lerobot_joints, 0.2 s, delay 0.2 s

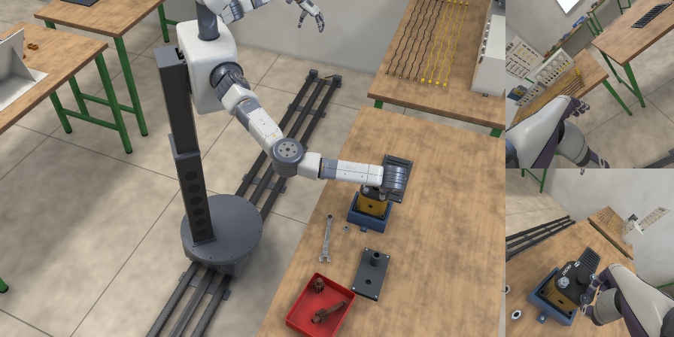R joints 49 76 -44 50 116 -83 -84, 476 -636 180, 1 0 -100, 63 78 1, 7, tips 15 31 124, 15 63 125, 6 43 73, -10 40 66, -21 39 59. L joints 60 54 -41 65 87 -75 -40, 645 424 218, 0 0 -100, -76 65 0, 96, tips 15 10 123, 21 -103 125, 4 -104 126, -13 -104 122, -29 -103 103. Torso joints 816. Base. Camera -217 -1457 1372, 19 66 -73, 95 -30 -3
{"right_j1.pos": 49.2, "right_j2.pos": 76.0, "right_j3.pos": -43.6, "right_j4.pos": 50.1, "right_j5.pos": 116.0, "right_j6.pos": -83.2, "right_j7.pos": -83.6, "right_grip.pos": 8, "right_thumb_x.pos": 14.8, "right_thumb_y.pos": 31.0, "right_thumb_z.pos": 124.3, "right_index_x.pos": 15.3, "right_index_y.pos": 63.5, "right_index_z.pos": 125.0, "right_middle_x.pos": 6.5, "right_middle_y.pos": 43.1, "right_middle_z.pos": 73.4, "right_ring_x.pos": -10.0, "right_ring_y.pos": 40.3, "right_ring_z.pos": 65.7, "right_little_x.pos": -21.0, "right_little_y.pos": 38.6, "right_little_z.pos": 59.3, "left_j1.pos": 60.3, "left_j2.pos": 53.5, "left_j3.pos": -40.5, "left_j4.pos": 65.2, "left_j5.pos": 86.8, "left_j6.pos": -75.0, "left_j7.pos": -40.2, "left_grip.pos": 100, "left_thumb_x.pos": 14.9, "left_thumb_y.pos": 9.8, "left_thumb_z.pos": 123.4, "left_index_x.pos": 20.8, "left_index_y.pos": -103.3, "left_index_z.pos": 124.9, "left_middle_x.pos": 3.9, "left_middle_y.pos": -104.4, "left_middle_z.pos": 125.7, "left_ring_x.pos": -12.6, "left_ring_y.pos": -103.7, "left_ring_z.pos": 122.1, "left_little_x.pos": -28.5, "left_little_y.pos": -102.6, "left_little_z.pos": 103.3, "t1.pos": 815.8, "forward.pos": 0.0, "left.pos": 0.0, "turn_left.pos": 0.0}

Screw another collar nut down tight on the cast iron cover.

{"right_j1.pos": 60.1, "right_j2.pos": 67.6, "right_j3.pos": -45.0, "right_j4.pos": 36.4, "right_j5.pos": 106.0, "right_j6.pos": -98.2, "right_j7.pos": -99.6, "right_grip.pos": 0, "right_thumb_x.pos": 14.8, "right_thumb_y.pos": 35.0, "right_thumb_z.pos": 124.3, "right_index_x.pos": 15.3, "right_index_y.pos": 60.0, "right_index_z.pos": 124.1, "right_middle_x.pos": 6.7, "right_middle_y.pos": 43.3, "right_middle_z.pos": 74.5, "right_ring_x.pos": -10.0, "right_ring_y.pos": 40.4, "right_ring_z.pos": 66.3, "right_little_x.pos": -20.7, "right_little_y.pos": 38.5, "right_little_z.pos": 60.1, "left_j1.pos": 60.3, "left_j2.pos": 53.5, "left_j3.pos": -40.5, "left_j4.pos": 65.2, "left_j5.pos": 86.8, "left_j6.pos": -74.9, "left_j7.pos": -40.2, "left_grip.pos": 100, "left_thumb_x.pos": 14.9, "left_thumb_y.pos": 9.9, "left_thumb_z.pos": 123.4, "left_index_x.pos": 20.7, "left_index_y.pos": -103.3, "left_index_z.pos": 124.9, "left_middle_x.pos": 3.9, "left_middle_y.pos": -104.5, "left_middle_z.pos": 125.6, "left_ring_x.pos": -12.5, "left_ring_y.pos": -103.8, "left_ring_z.pos": 122.1, "left_little_x.pos": -28.4, "left_little_y.pos": -102.7, "left_little_z.pos": 103.3, "t1.pos": 815.7, "forward.pos": 0.0, "left.pos": 0.0, "turn_left.pos": 0.0}
